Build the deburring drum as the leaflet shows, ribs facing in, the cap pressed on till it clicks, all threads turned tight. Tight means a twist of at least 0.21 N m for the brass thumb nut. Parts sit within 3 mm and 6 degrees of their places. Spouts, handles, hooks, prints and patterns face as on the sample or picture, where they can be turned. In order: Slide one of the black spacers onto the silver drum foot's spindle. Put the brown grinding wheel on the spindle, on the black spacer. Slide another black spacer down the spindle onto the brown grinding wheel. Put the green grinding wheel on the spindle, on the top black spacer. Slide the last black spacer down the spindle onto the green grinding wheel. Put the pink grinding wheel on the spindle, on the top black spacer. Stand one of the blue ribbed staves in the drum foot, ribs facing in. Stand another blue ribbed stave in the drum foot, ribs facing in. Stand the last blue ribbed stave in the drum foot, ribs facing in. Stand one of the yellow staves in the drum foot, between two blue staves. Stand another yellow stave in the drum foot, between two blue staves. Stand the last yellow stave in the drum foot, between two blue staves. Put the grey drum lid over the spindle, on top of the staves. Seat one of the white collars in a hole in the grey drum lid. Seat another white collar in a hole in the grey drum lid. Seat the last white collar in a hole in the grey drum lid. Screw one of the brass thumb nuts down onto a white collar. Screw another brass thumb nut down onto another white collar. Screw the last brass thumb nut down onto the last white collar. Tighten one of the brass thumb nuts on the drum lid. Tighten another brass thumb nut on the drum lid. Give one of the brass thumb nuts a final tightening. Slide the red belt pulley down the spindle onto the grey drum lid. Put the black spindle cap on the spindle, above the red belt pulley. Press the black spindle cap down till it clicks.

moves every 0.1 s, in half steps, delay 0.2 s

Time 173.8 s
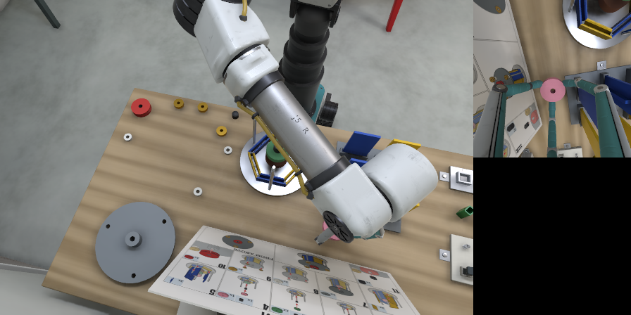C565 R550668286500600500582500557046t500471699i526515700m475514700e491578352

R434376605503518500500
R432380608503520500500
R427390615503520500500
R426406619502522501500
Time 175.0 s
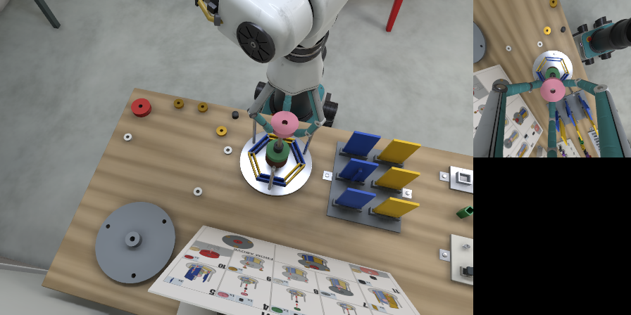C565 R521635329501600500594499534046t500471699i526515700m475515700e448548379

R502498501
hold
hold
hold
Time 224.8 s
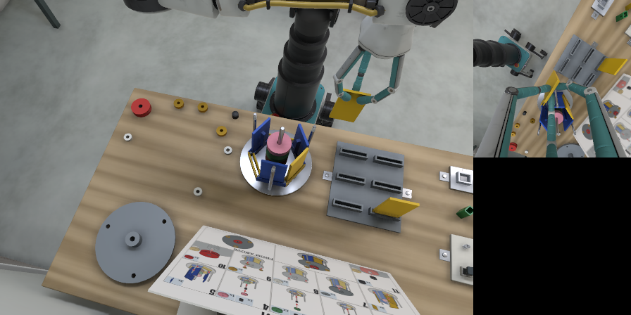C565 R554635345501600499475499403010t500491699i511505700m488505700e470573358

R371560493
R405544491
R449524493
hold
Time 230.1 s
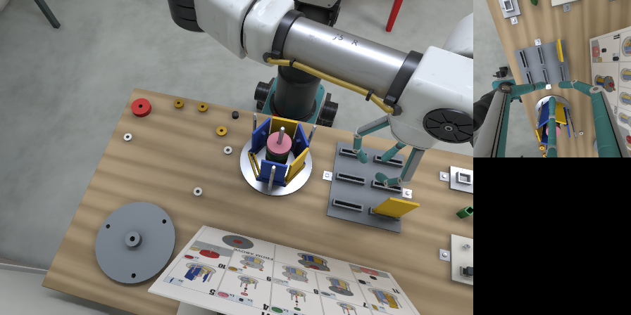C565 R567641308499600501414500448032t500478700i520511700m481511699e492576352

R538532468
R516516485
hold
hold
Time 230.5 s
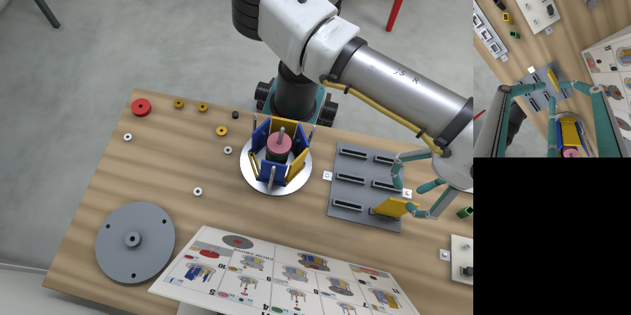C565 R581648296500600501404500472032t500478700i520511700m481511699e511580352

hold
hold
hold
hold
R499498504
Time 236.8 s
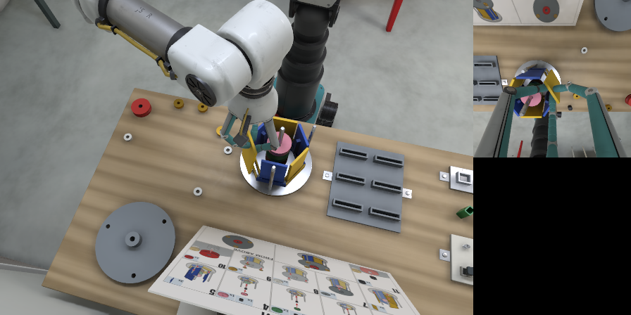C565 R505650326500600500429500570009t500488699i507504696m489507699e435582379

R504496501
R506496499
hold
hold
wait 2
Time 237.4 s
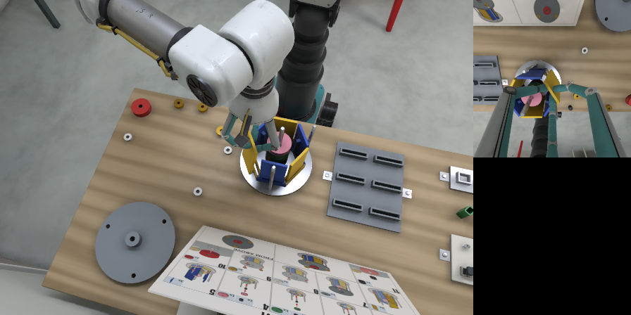C565 R506649326500600500429500570009t500488699i507504696m489507699e435582378

R504500501502502497500
R507502500507502493500
R508504499512504487500
R510506497515502486500
R510508497513502485500
R508510499510502490500
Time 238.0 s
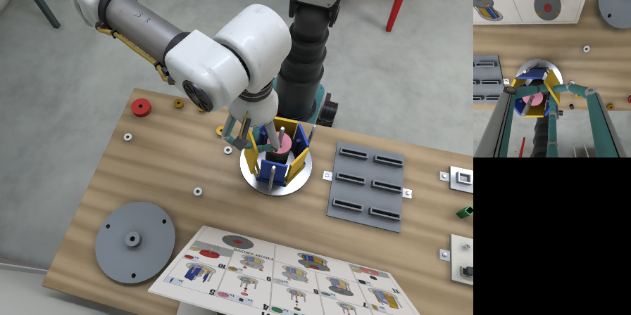C565 R507650326503600503429500571009t500488699i507504696m489507699e435583378

R507510500
R504510501497502498500
R504508501490500497500
R502506504490500497500
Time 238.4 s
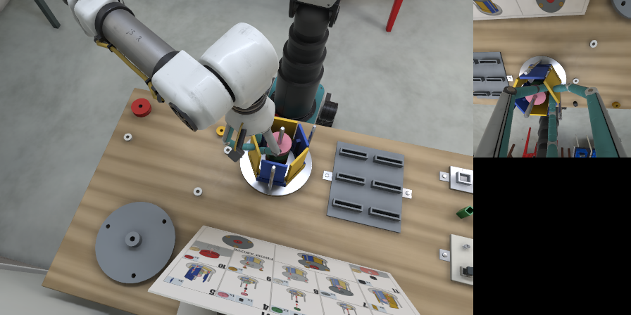C565 R508652326510599510430500572009t500488699i507504696m489507699e435586378

R501508506490500497500
R501510506
R501512506
R501512506498500499500
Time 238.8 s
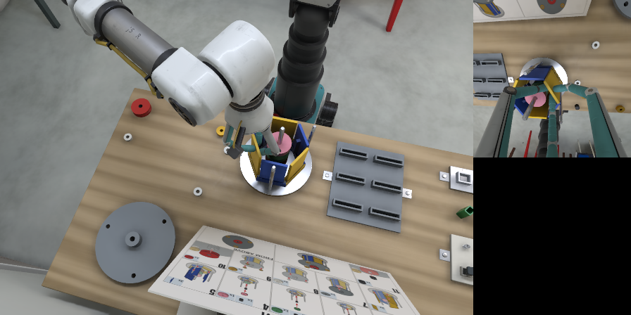C565 R508653326511599505430505572009t500488699i507504696m489507699e433587380

R501512506e491502509
R502512504498500499500
R502508504
hold
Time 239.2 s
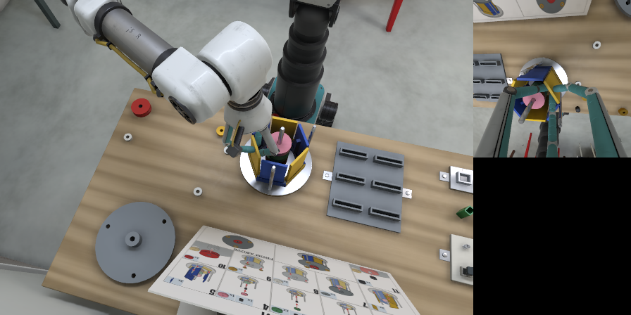C565 R508656326512599503431506572009t500488699i507504696m489507699e432588381

hold
hold
Rt500499500i490495496m500499500
R502496501i496498498
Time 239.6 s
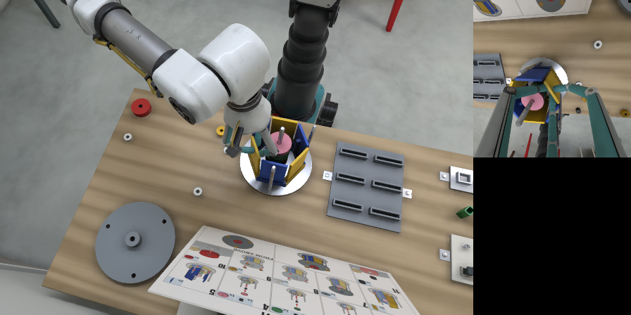C565 R508657326512599503431507572009t500488699i507504696m489507699e431588382

R502494501i501500500m500501500
R503488500i501501501m500502500
R504476501t500499500i501501501m499502500
R503458500t500498500i501501500m498502500
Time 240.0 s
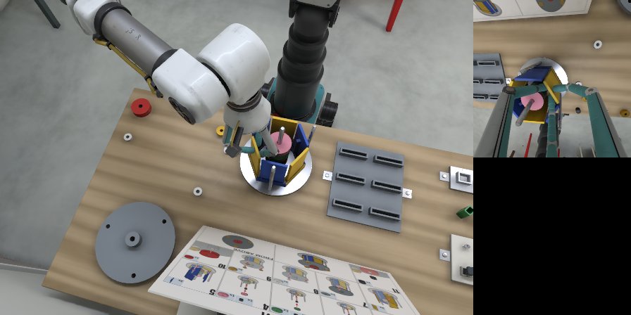C565 R508657326512599503430507572012t500486699i508504696m488507700e431588382

R497430498t500495500i503502500m496503500
R486408492499500502500t500490500i511507501m492505500
R462412475t500486500i516509502m488506500
R433432456499500504500i512507502
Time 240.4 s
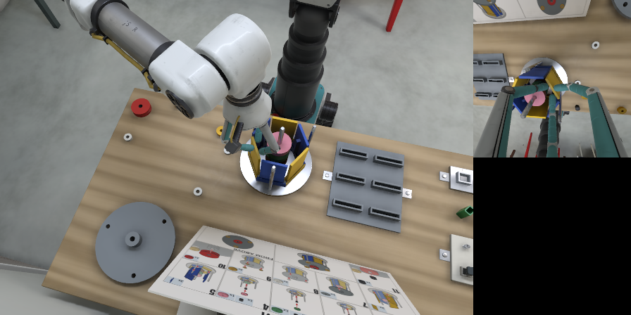C565 R508651326512599503431507572018t500483699i510506697m485510700e431586382

R402470434500500507500
R380500421500498507500i502501501
R368532412499498509500
R362554410
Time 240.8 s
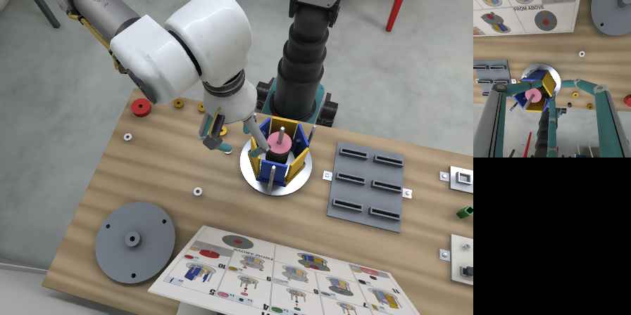C565 R498640320511599502430506572047t500469699i525515699m474515700e431580383

R362570410497500508500i501500500
R362578410497500508500
R365582410497500510500
R367582411497498510500
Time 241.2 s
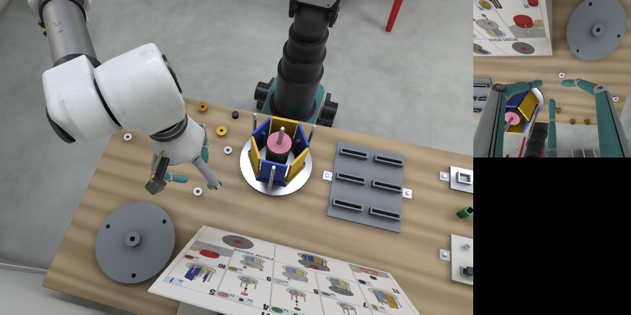C565 R476647306508600502430504571048t500469699i526515700m473516700e430584383

R370580414497498510500
R378574419496498509500
R402558437
R433542456495500506500
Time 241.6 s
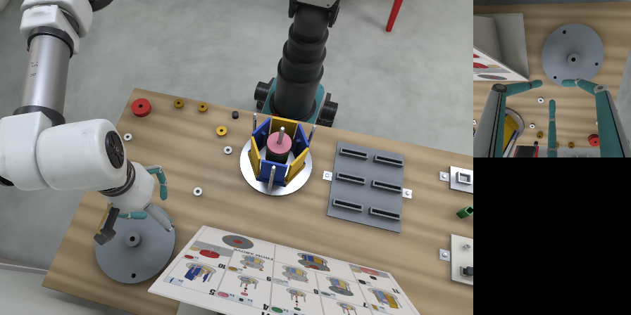C565 R454660291504600502429501570049t500469699i527515700m473516700e435589378

R463522476
hold
hold
hold
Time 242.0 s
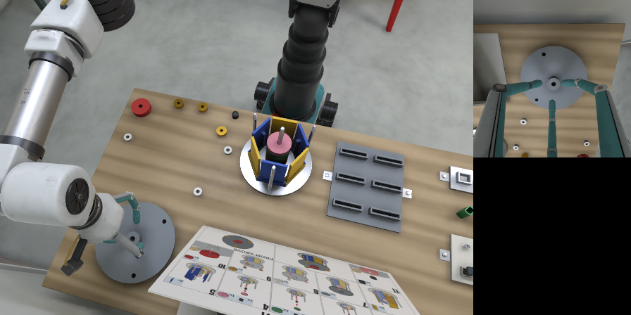C565 R440669282501600501429500570049t500469699i527515700m473516700e442592372

hold
R504510501t500503500i497499500m503498500
R504524501t500505500i495498500m505497500
R506538502t500505500i495498500m505497500
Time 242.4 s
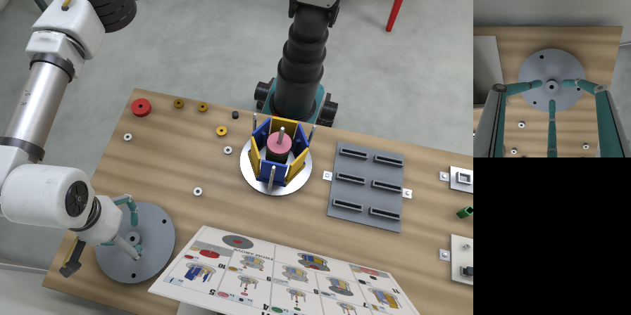C565 R439669281500600500429500570049t500469699i527515700m473516700e442593371

R504540501t500505500i496497500m505497500
R503530502t500505500i496497500m505497500
R503520502t500505500i496497500m505497500
Rt500505500i496498500m505497500
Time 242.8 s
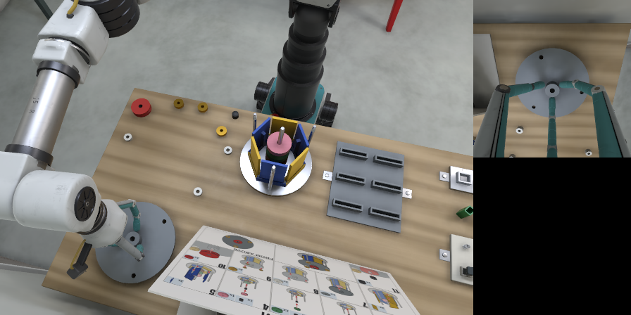C565 R439675281500600500429500570034t500476699i521512700m480512700e443595371

Rt500505500i496498500m501499499
Rt500502499i496498499m505497498
Rt500508497i489494496m513492495
Rt500511496i485491494m518490494
hold
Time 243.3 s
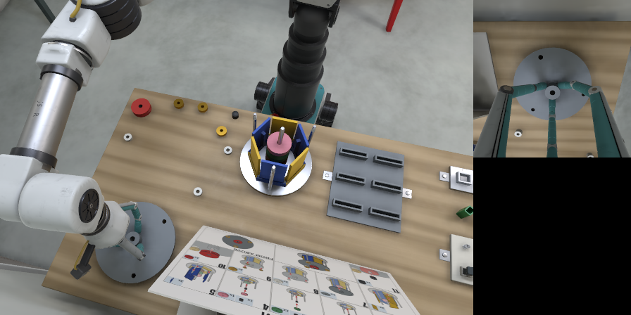C565 R439677281500600500429500570027t500481699i517510700m482510700e443597371

hold
R503482502i486493495m516491494
R508460506
R524422515500502500500
R544384527500504500500t500512496i483492494m518489493
R570360543500508500500t500514496i481491493m520488492
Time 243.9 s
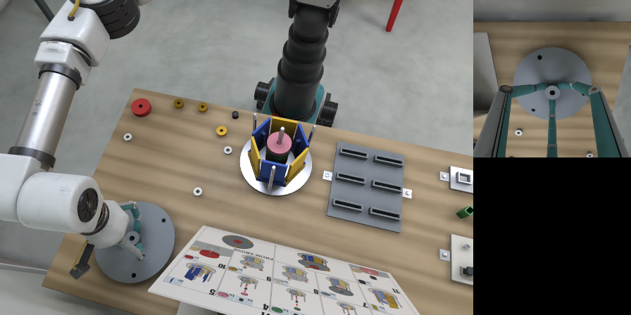C565 R440675281500600500429500570025t500482699i517509699m483510699e443596371

R592352554500510500500t500515495i479489492m522487491e468428531
R603352562500512500500e473428530
R608354566501512498500e485430521
R611362568503514500500i479490492m522486491e494438515
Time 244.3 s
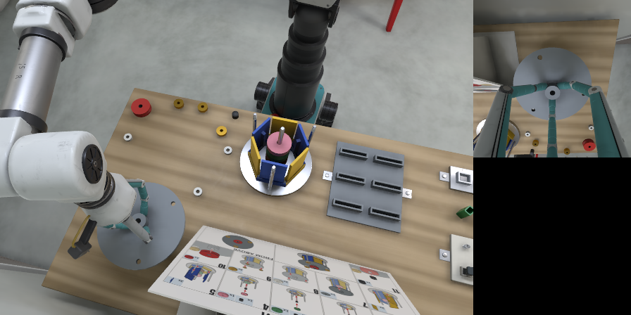C565 R450654288500600499432500573024t500482698i516509699m483510699e437586376

R616372569503514500500e499444514
R619402571503514500500e504458505
R622432571501514498500e503468507
R622466573501514498500
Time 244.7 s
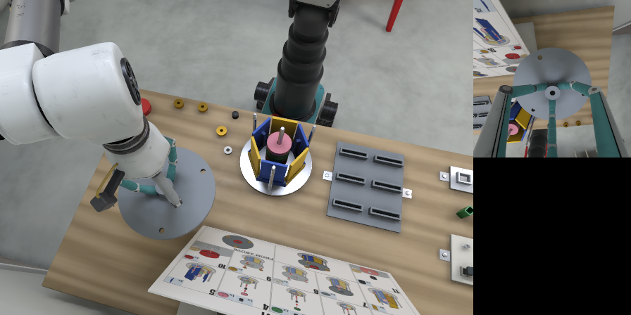C565 R468633298500600500438500578024t500482698i516509699m483510699e435575380

R622482571501514498500
R622492573501514498500
R622496573501514498500
R622496573500514500500
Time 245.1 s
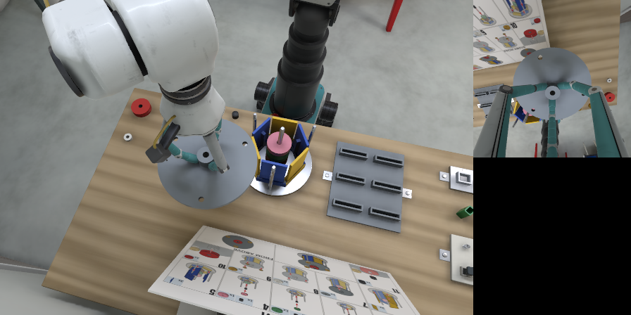C565 R487627310500600500444500583024t500482698i516509699m483510699e435571380

R622496573500514500500
R617502570502514501500
R609508564503512500500
R587518550501510498500
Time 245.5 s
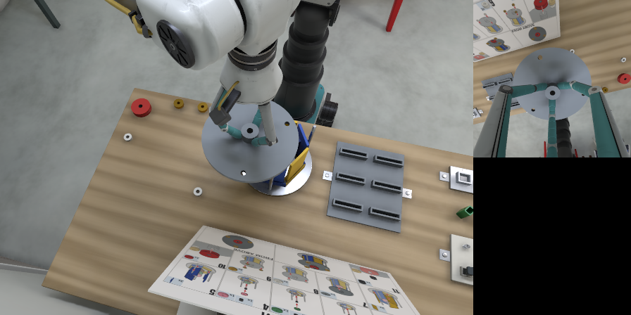C565 R507627321500600499451500587024t500482698i516509699m483510699e439570377

R562524537
R535520523501504498500
R516512512
hold
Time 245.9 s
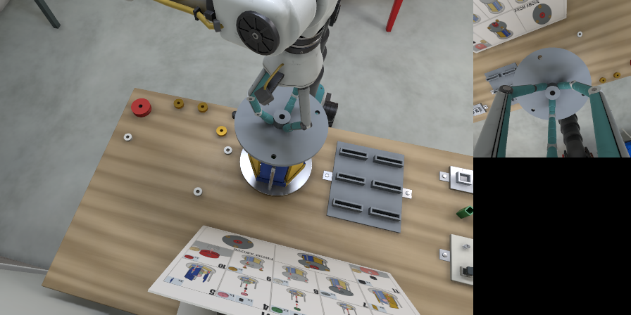C565 R520630329500600500455500589024t500482698i516509699m483510699e444570373

hold
Ri478491492m522487492
hold
hold
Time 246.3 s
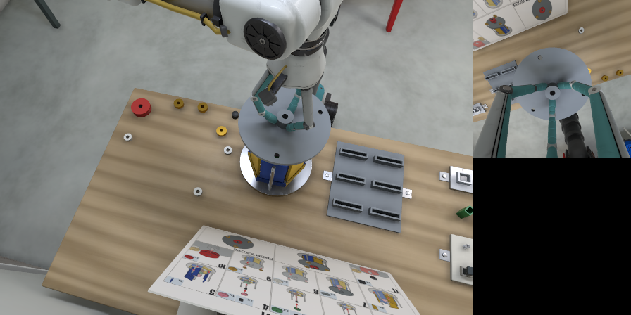C565 R521632330500600501456500590024t500482698i516509699m483510699e444571372

R503500500502502501500t500513496m524487491
R501504498
R501506498
R503508500
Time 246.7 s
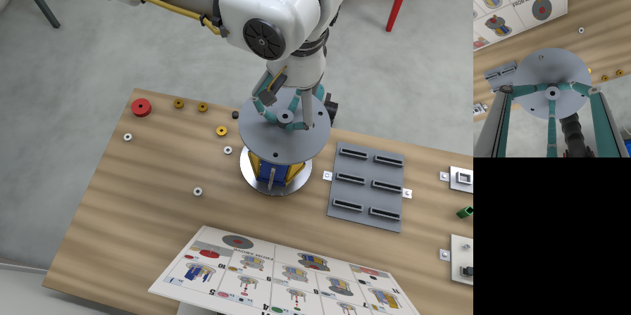C565 R521632330500600501456499590025t500483698i515510699m482510700e444571372

R503508502
R503510502
R503512502i480489492m524488491
R502512501
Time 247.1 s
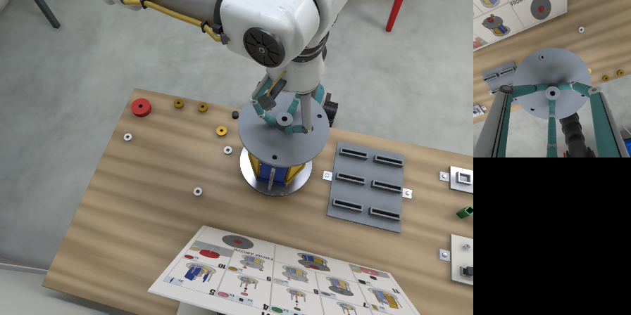C565 R521634329500600501457499590025t500482698i515510699m483510700e445572372

R503512502
R503512502i479490492m524487490
R504512501
R503512500
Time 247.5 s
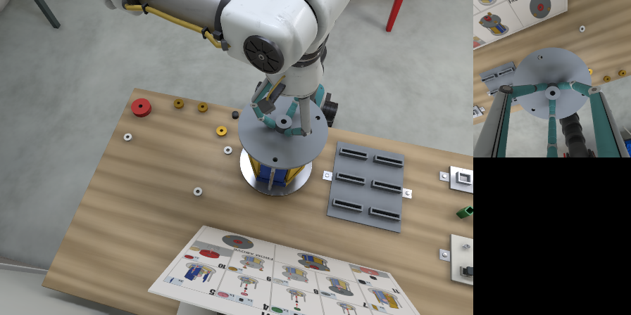C565 R521636329500600501457499590024t500482698i516509699m483510700e444573372

R503510500
R502510501
R503510502
R503512502
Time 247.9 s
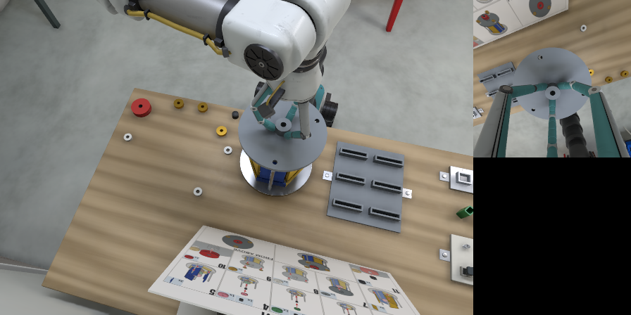C565 R521639329500600501457499590024t500482698i516510699m483510700e444574372

R503512502
R503512502
R503512502e497504500
R502512501e497504500
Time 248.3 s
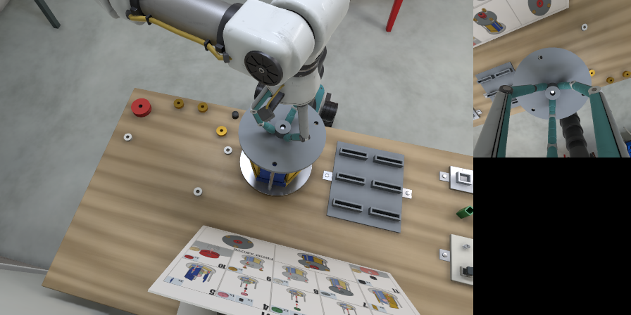C565 R521641329500600501457499590024t500482698i516510699m483510700e444576372

R502510501e496500502
R502510501t499513496i478491491e496504502
R503510502
R503510502
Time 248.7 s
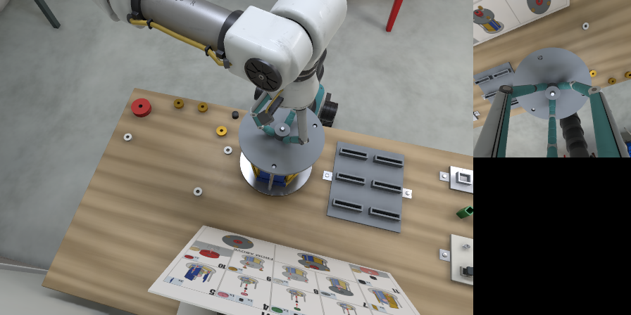C565 R521644329500600501457499590024t500482698i516510699m483510700e444576372

R502512501
R502512501
R502512501
R504512501
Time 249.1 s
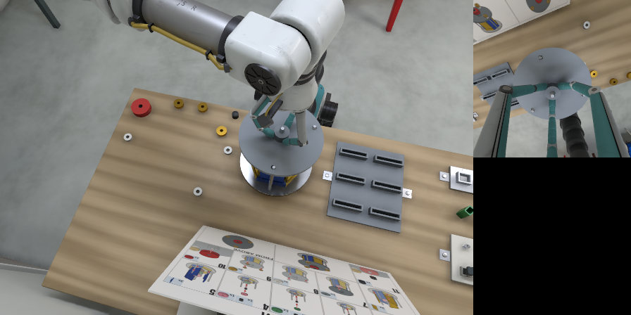C565 R521646329500600501457499590024t500482698i516510699m483510700e444577372

R504512501
R503510502
hold
hold
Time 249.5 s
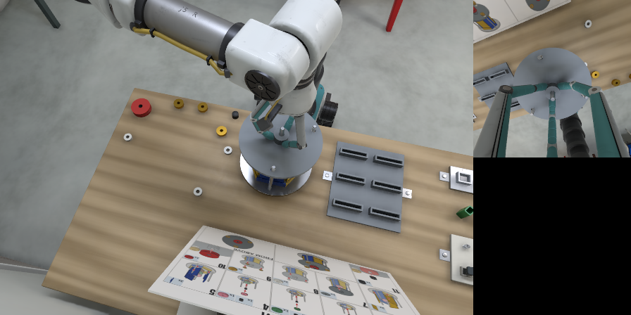C565 R521649329500600501457499590024t500482698i516510699m483510700e444578371

hold
Rt499508498i487494496m515492495
Rt500501500i498499500m503499500
R503494500t500499500i501500500m499500500
R503490500t500499500i501501500m499501500
R502476501t500498499i501501499m499501499
R496460502t500498500i502501500m499501500
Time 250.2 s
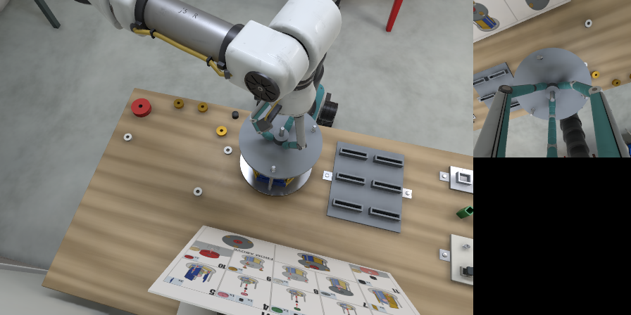C565 R521649329500600501457499590028t500480699i518510699m481511700e443579371

R473440507t500494500i505503500m495503499
R441430509t500495501m496502500
R401450507t500496501
R374484500i502500500
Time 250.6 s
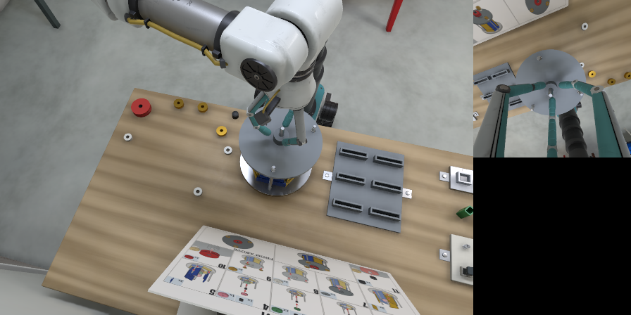C565 R519643330500600501457499590037t500476699i521513699m478513699e443576372

R360536485t500499500i501500500
R363576468499500502500
R375606451
R387618438
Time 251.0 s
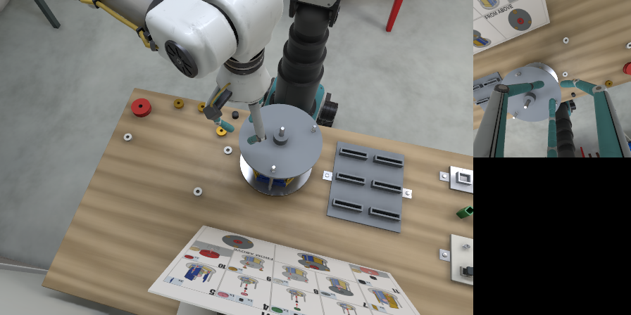C565 R499641329501600501457499590041t500473699i524513699m476514700e432576383

R401622426
R414618421e501554496
R438598433497502500500e507542490
R459572451
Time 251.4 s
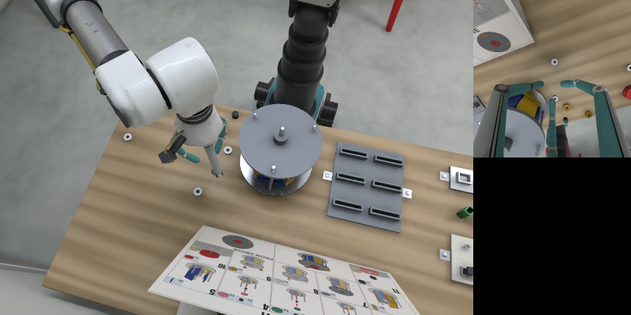C565 R480660319500600501457499590042t500473699i524513699m476514700e426586388

R482540474
hold
R500504497
hold
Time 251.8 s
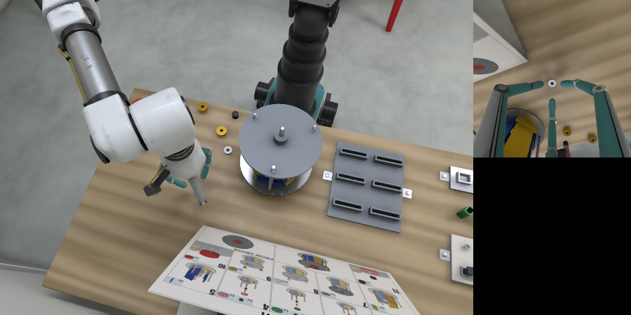C565 R473672311501600501457500590042t500473699i524513699m476514700e427592387

R502498501
hold
R503506502t500504500i496498500m505497500
R502524501
R502540501t500504500i496498500m505497500
R502550501t500504500i496498500m505497500
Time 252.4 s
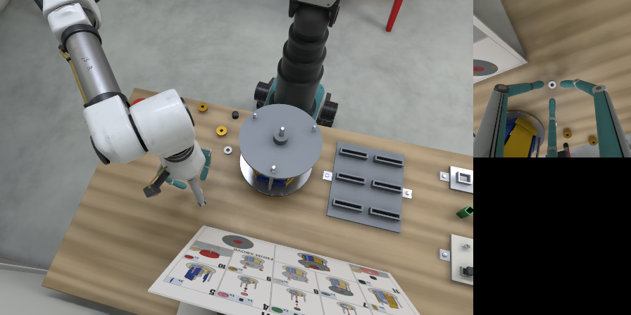C565 R473673311500600500457500591039t500474699i523513699m478513700e427592387

R502544501t500504500i496498500m505497500
R503532502t500504500i496498500m505497500
Rt500504500i496498500m505497500
Rt500504500i496498500m505497500
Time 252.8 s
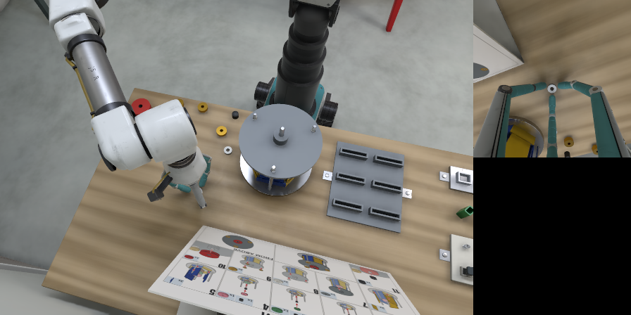C565 R473680311500600500458500591025t500480699i517510699m485509700e428596386

R502504501t500504500i496498500
Rt500499500i501500500m500499500
Rt500503499i495497498m505496498
Rt500505499i494496498m506496498
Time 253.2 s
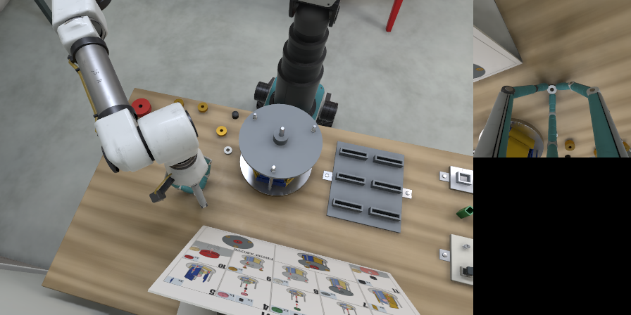C565 R473681311501600500458500591017t500484700i513508700m488508700e428596386

Rt500505498i495496498
Rt500504499
hold
Rt500504499
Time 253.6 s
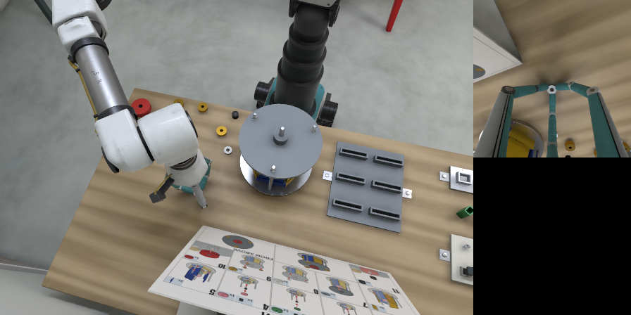C565 R473682311501600500458500591016t500485699i512508699m489507699e428597386

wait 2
R502496501
R502486501
R502472501
R502454501
R507424500
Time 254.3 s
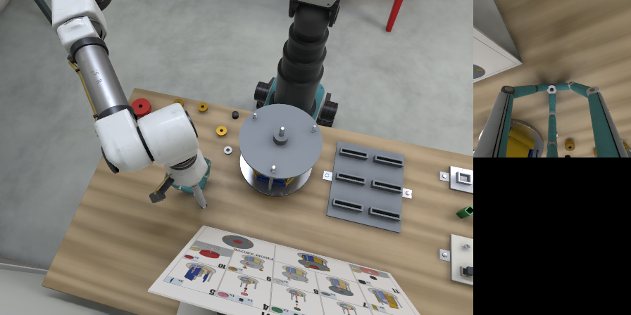C565 R473681311500600500458500591016t500484699i513507699m489507699e428596386

R516396502
R545372503
R574360504
R604362503
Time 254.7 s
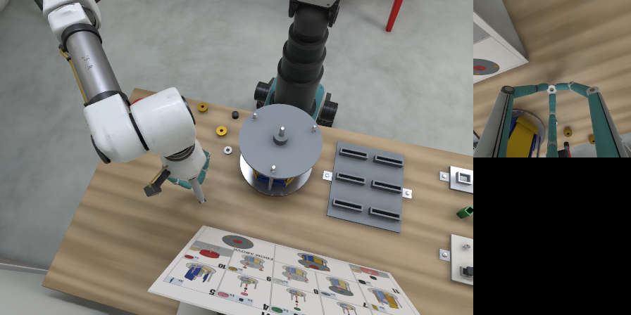C565 R474669310500600500458500591016t500484699i513507699m489507699e427592387

R623370505
R635380504e567434442
R641398506
R637440505
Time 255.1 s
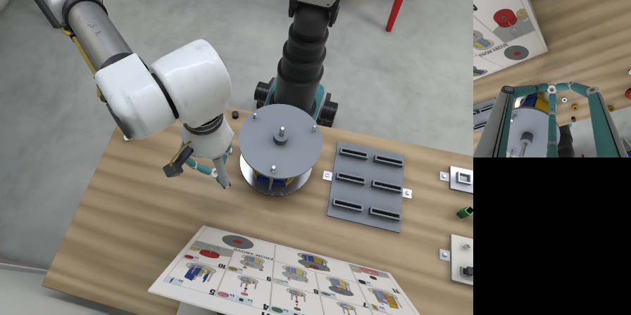C565 R490648311500600500458500591016t500484699i513507699m489507699e432582381

R624488506
R594522504
R559534503
R530526502
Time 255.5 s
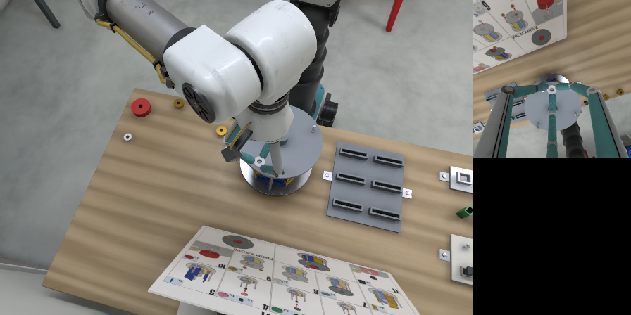C565 R511639311500600500457500591016t500484699i513507699m489507699e444575372

hold
hold
hold
R502498501i496497499m505495498
